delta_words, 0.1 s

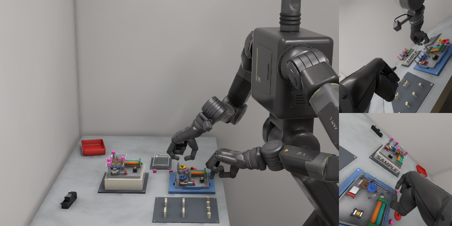R 44 695 1869, -3 100 7, -99 -4 11, 6, tips 18 32 106, 18 63 108, 6 43 74, -10 40 66, -21 39 59. L 134 655 1625, -55 82 17, 70 56 -43, 0, tips 21 -44 80, 17 -48 125, 6 -44 74, -10 -40 66, -22 -39 59. Base. Camera 762, 0 27 96, 100 0 0

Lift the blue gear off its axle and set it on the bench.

R down 2 near 49 tipaway 2 cw 8 open 1t500500500i500500500m500500500r500500500l501500499 L near 1t500500499i500500500m500500500r500500500l500500500 B500500500
